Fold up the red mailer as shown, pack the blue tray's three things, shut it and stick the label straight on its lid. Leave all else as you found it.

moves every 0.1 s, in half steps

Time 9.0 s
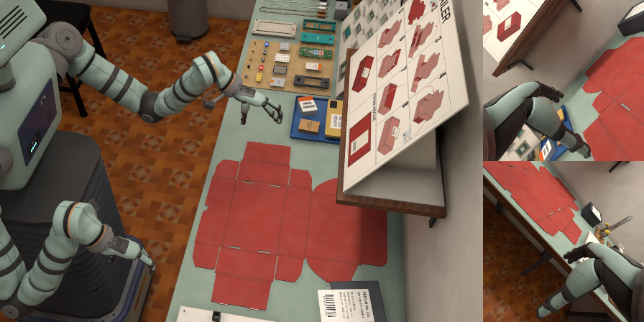C550 R437766396495600501598505483081t513490603i518589604m503590605e372776380 L515742489524597496405524517081t513510603i518411604m503410605e437757519

R586494495500500491500t500507501i500493501m500493500e551480484 L551560493t500493501i500507501m500507500e509494534
R602492494499500488500t500511501i500488501m500488500 L562570494t500489501i500512501m500512500
R601492496497500487500t500514501i500490500m500488500 L559570494t500486501i500513501m500512500
R599492495497500487500t500505500i500494499m500490500 L549570496498500499500t500496501i500502500m500501500
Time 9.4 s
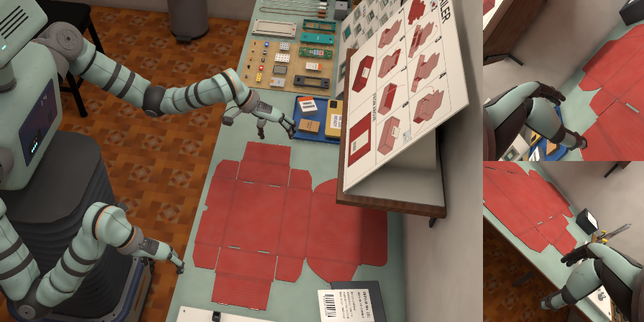C550 R458765395502600500598498483065t513500605i518577606m503579605e384772378 L528757487523597496404524517065t513500605i518423606m503421605e439755524

R598490494497500487500t500505500i500500499m500495500 L539572495t500484500i500509500m500504500
R598490494498500486500t500501500m500499500 L524576497t500497500i500503500m500505500
R600492493498500486500t500510500i500495500m500498500 L512572499t500499499m500505500
R600492493497500487500t500502500i500498500m500499500 L504544502t500496500i500504500m500504500
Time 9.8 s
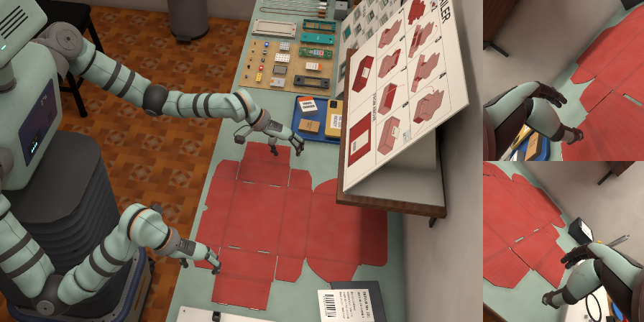C550 R480764393510599499598490483057t513505605i518575605m503574605e396765377 L534773486523597496404524517053t513493605i518428606m504426605e438756525

R599490495497500487500t500505500i500497500m500497500 L499514502t500502500i500499500m500501500
R599490495498500486500t500497500m500499500
R598494492498500486500m500501500
R596502493498502486500m500501500
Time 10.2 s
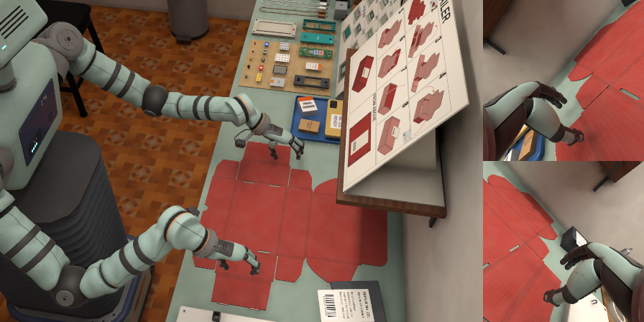C550 R503763392518598497597482483053t513507605i518573605m504572605e408757379 L534775487524597495405524517054t513494605i518427606m504427605e438757526

R588514496497502487500
R557544498
R526568498 L497498501
R507560499500500496500 L496508500
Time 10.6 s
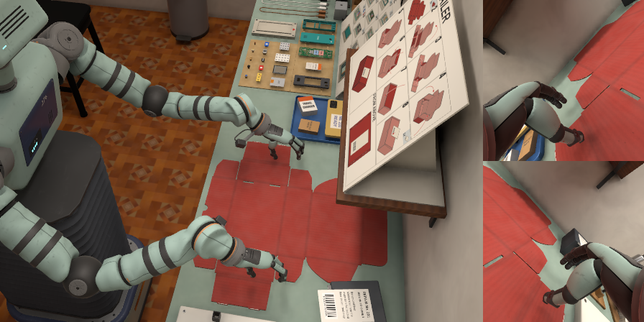C550 R517772391522597496596477482055t513506605i518572605m503573605e414753382 L535775487524597495404524517055t513494605i518427606m504427605e438757526

R500538500 L496518498
R497522501 L498520499
R497514501 L499516502
R497512501 L499514502
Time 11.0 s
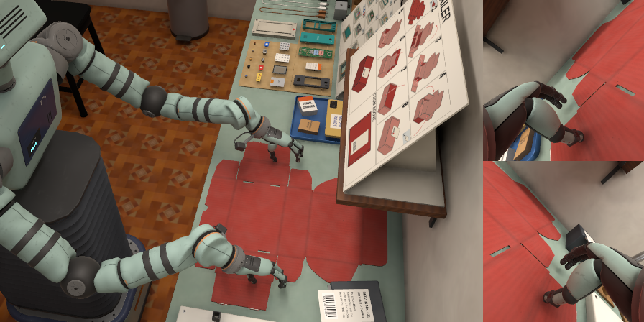C550 R517778390524597496595475482053t513507605i518572605m503573605e412754382 L534778486524597495405524517054t513493605i518427606m504427605e437757525

hold
L502514501
Rt500496500 Lt500503500
R500510500 L499514502t500503499
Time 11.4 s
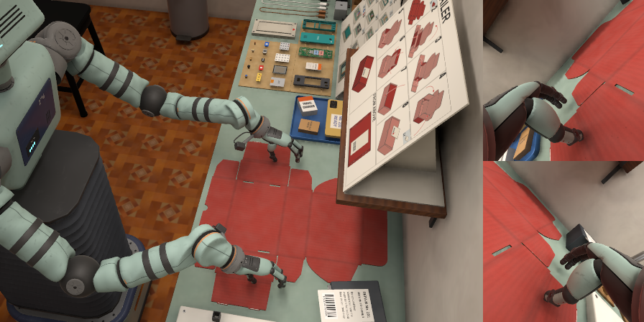C550 R517778391524597496595476482053t513508605i518572605m503573605e413754382 L534778486523597495404524517053t513492605i518427606m504427605e438757525

R492506503t500496500 L492510503
R480504503t500495500 L482508504
R466502505 L466506505t499506500
R452502507t500490500 L451502508t499510501
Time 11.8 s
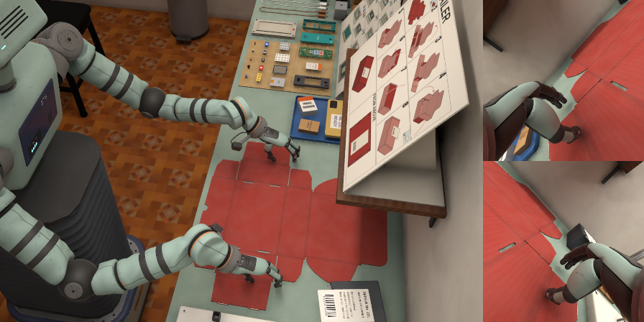C550 R513778391524597496595476482049t513512604i518572605m503573605e410757381 L531779487523597495404524517048t513487603i518427606m504427605e435760527

R444502509t500489500 L444502509t499513501
R444502509t500489500e462524487 L446504508t499513500
R448504509t500489499 L448506509t500512500
R449504507 L448506509
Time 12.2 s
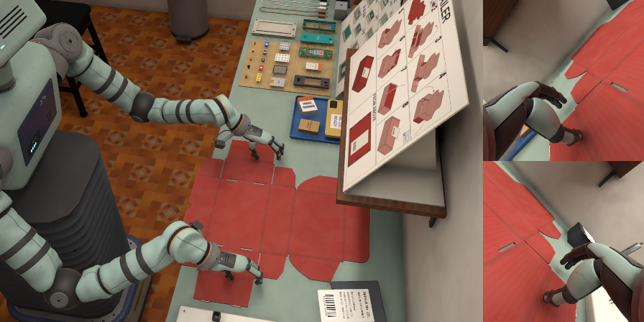C550 R502778393524597496595475482054t513506605i518572605m503573605e401763379 L519778489524597495405524517053t512492604i518427606m504427605e426767529

R448504509 L448506509t500511500
R448504509 L448508509t500511499e465522516
R451504508 L451508508
R456504507 L458508508
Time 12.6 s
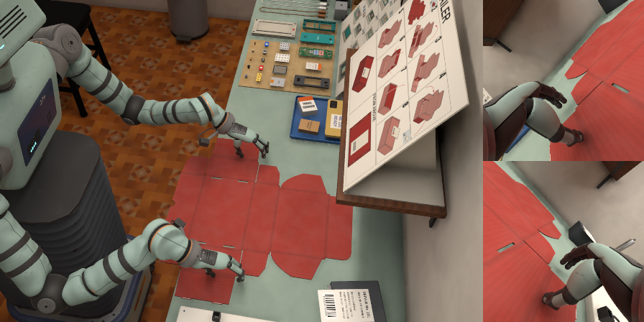C550 R491778395524597496595476482056t513504604i518572605m503573605e393768378 L509778491524597495404524517054t512493605i518427606m504427605e419772532

R469504504t499494500 L469508504
R479504502 L479508502
L487508503t501511499
R495506502t499495500
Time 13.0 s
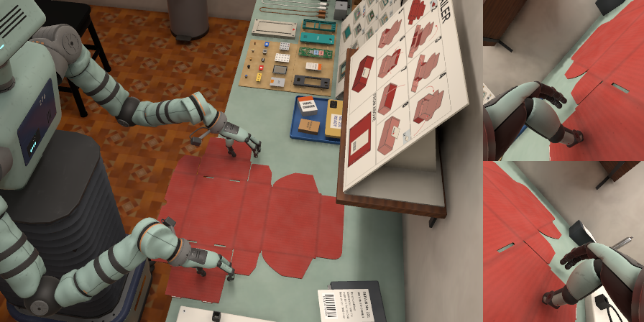C550 R486778395524597496595476482056t513505605i518572605m503573605e389769378 L504778491523597495404524517054t512493604i518427606m504427605e415774532

hold
Rt499494499
Lt501512499
R493506501t499494499 L493508501t501513499
R488506501 L487508503500502500500
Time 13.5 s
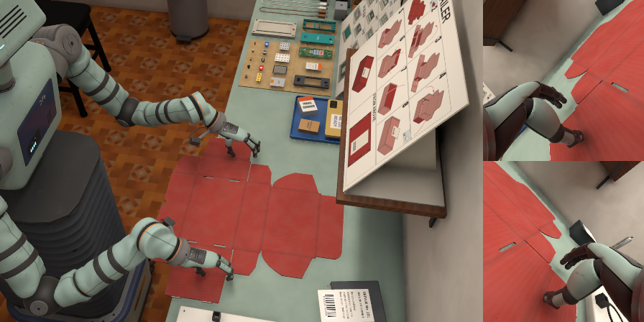C550 R485778396524597496595476482054t513507604i518572605m503573605e389770378 L503778491523597495404524518054t513493604i518427606m504427605e415774532

R488506501 L490510502
R490504502
R490504502500502500500 L495510502t500512498
R490504502 L490510502
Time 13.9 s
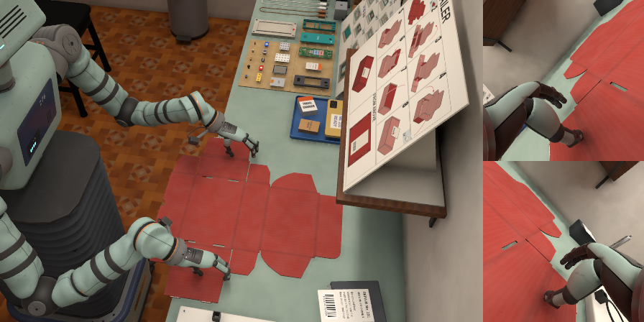C550 R484778396524597496595476481053t513508604i518572605m503573605e387770378 L502778492523597495404523518053t513492604i518427606m504427605e414774532

R492504503t499492500
Lt501511499
hold
L497508501t502508499
R498498499 L497502501501502498500t502507499
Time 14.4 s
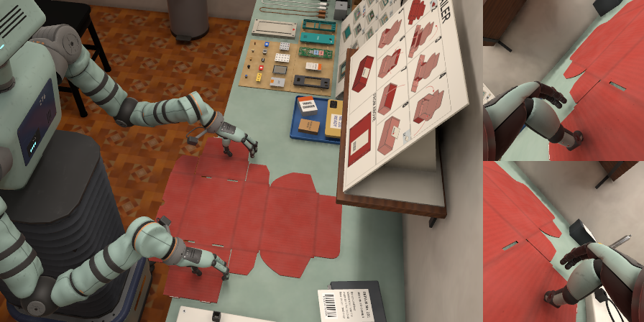C550 R483778396524597496595476481053t512508604i518572605m503573605e387771379 L502778492523597495404523518054t513494603i518427606m504427605e414775532

R506468496503500499500 L495474493506504496500
R517436498507502499500t500491499i500503500m500503500 L492446485510508494500t502510499i500496500m500495500
R522444496518506500500t501494500i500509500m500508500 L482454473518516491500t499509501i500490500m500490500
R525472495529508501500t501492500i500514500m500513500 L471484465525522490500t499508502i500486499m500485500
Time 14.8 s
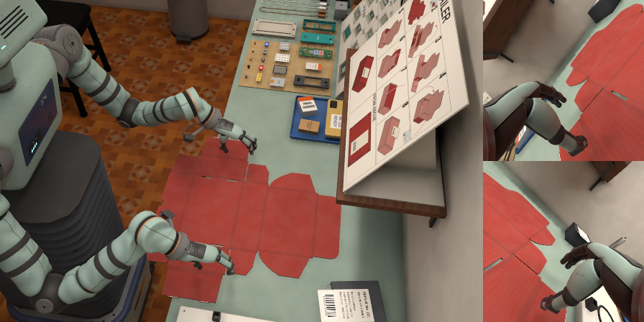C550 R487769395523597503595478478066t512498604i518576606m503576605e393768380 L500771488526596502407525527069t514504602i518422606m503423605e416774530

R528490494533510501500t501492500m500514500 L466498460528522490500t499506501i500489498m500488500
R530494495535510502500t500494499i500508498 L466502460528522490500
R530494495535510502500 L466502460528524490500t500502500
R530494495533510501500 L466502462528524490500
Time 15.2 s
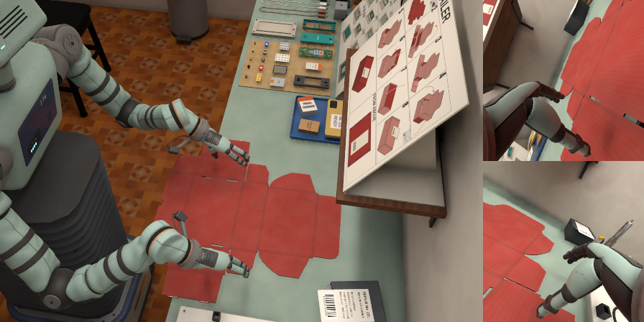C550 R494768395522594527593487466081t513490603i518588604m503590605e398766382 L493772480536592517416524548081t513510603i518414605m503411606e415774531

R527496496533510501500i500501500 L466502462528524490500
R527496496533510501500 L467502463528522490500i500496499e512494504
R527496496534512500500 L466502462528522490500
R529496497534512500500 L467504463528524490500
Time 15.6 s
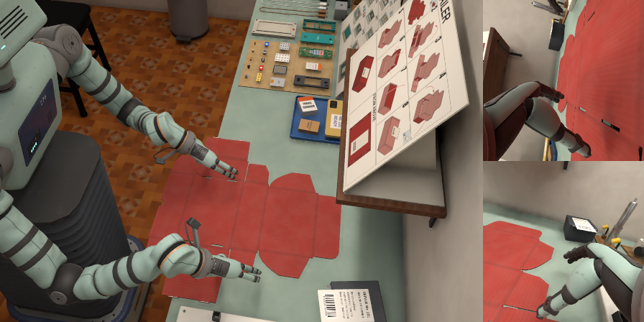C550 R500767394524584548590498457081t512490603i518590604m503590605e402765384 L486772472547583529427518566081t513510603i518413605m503411606e417773531

R530496495533510501500 L467504463528524490500
R528496494533510501500 L466502462528524490500
R527496496533510501500 L466502462528524490500
R528496499533510501500 L467504463527522491500
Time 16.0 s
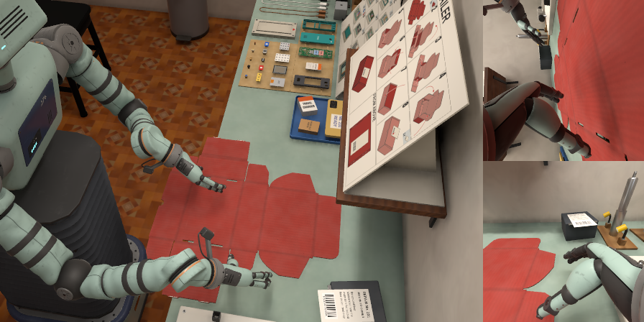C550 R507766394528569566587512452081t512490603i518589604m503590605e406762385 L480773463560571536442507581081t513510603i518412604m503411606e418772529

R526496498533510501500 L469514468524520492500
R527496496533510501500 L473524473520518492500
R529496497533510501500 L485530486507510490500
R527500500533510501500 L492532498494502486500
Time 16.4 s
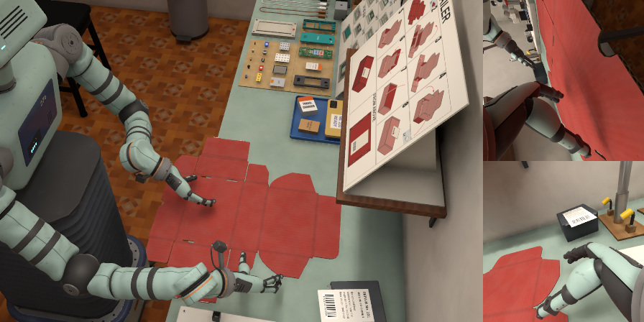C550 R514766393532551580583526450081t512490603i518589604m503590605e411759387 L475778458569561538453499588081t513510603i518412604m503411606e419772529

R522514505527510500500 L494524504483500480500e499498538
R516532508520508501500 L494512504481502477500
R510540512 L496506503486502484500t501500500
R503540513
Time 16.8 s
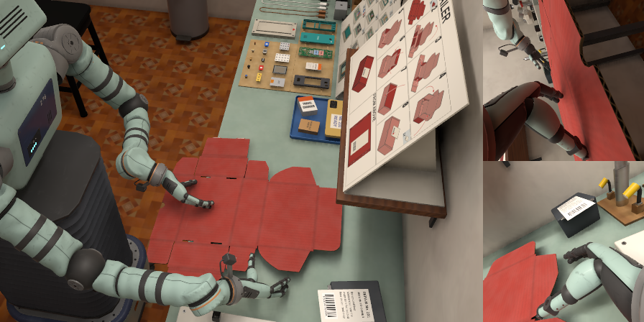C550 R518772395536538585580534451081t512490603i518589604m503590605e413758389 L474781457578554531454516587081t509511603i517411604m503411606e418772536

R500526509 Lt505499501
R498508504500500500500 Lt506499501
R499498502 Lt507499501
Lt508499501i501499500
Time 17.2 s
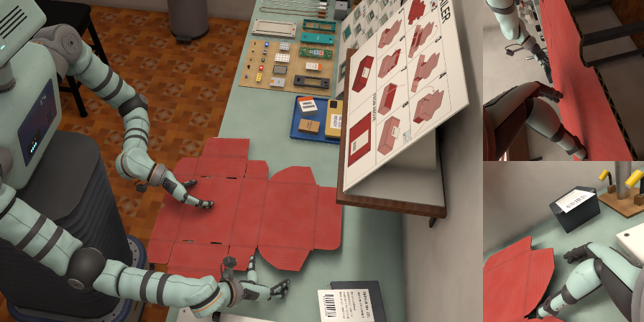C550 R518775395536538585580534451081t512490603i518589604m504590605e412758390 L474781457578554531454516587081t509511603i517411604m503411606e418772536

R500496504 Lt509499501
R510496525 Lt509499501
R518496548 Lt510499501
R522496558e515490514 Li502499500
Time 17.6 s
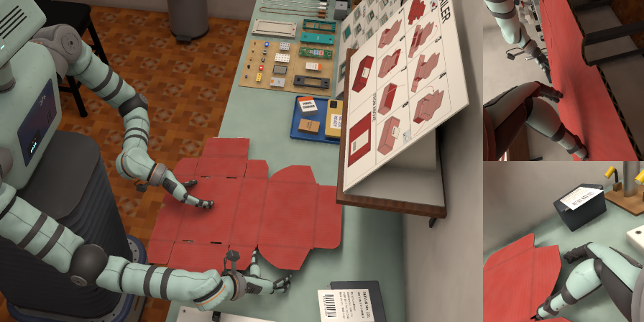C550 R521775401536538585580534451081t512490603i518589604m504590605e414757392 L474781457578554531454516588081t510511603i517411604m503411606e418772536

R521494556501500498500e512490508 Lt511498501
R510488537511502492500e501500503
R500478518520504483500e488510496 Lt511498501
R493472505525504477500e482518500
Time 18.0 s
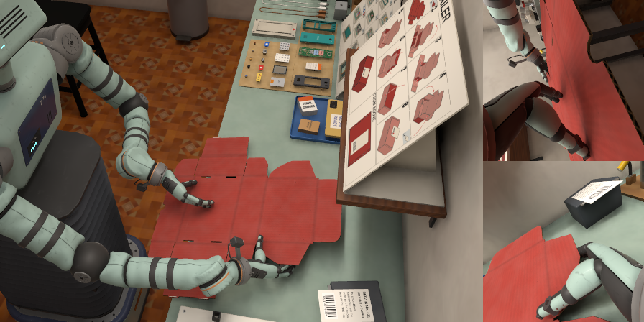C550 R523773409539529587582533452081t512490603i518589604m504590605e414758393 L474781458578554530455516588081t512511603i517410604m503411606e418772536

R488468496528502476500e481520497
R482462495527498473500e480518492
R475456496524494472500 L502504501501498503500
R466450496511486474500 L502504501508498511500i504501501
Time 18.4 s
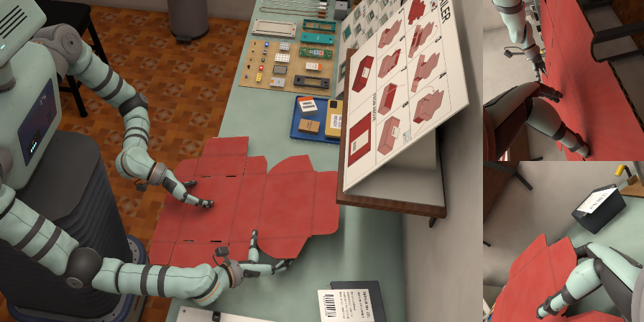C550 R520764408541504591588525459081t512490603i518589604m504590605e409762392 L474780458578554530455516588081t513510603i516410604m503411606e418772536

R459446497499478475500 L504506500515498519500
R454446497492474476500 L507508499518498523500
R450448497487472477500 L506510501518498523500t505500500
R443452498484472478500i501499501 L506510501512498515500t503500500
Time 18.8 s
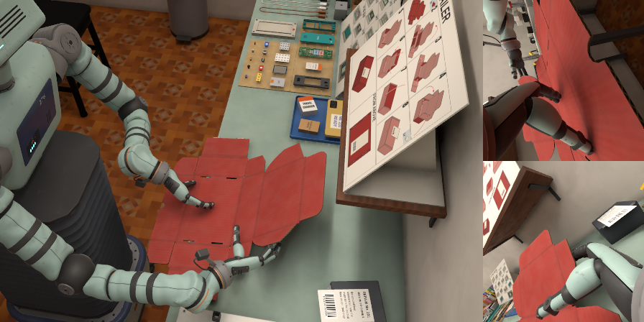C550 R509753408525502597597507475081t512490603i517590604m504590605e405763388 L474781458571561536453502588081t518510604i513409603m503411605e419772531

R432452501483472480500 L504510502507498508500t502500500i509503502
R419458505483472480500i502498501 Lt501500500i509503502
R408466509482474477500 Lt501500500i510504502
R401480510483474476500 Lt501500500i510504502
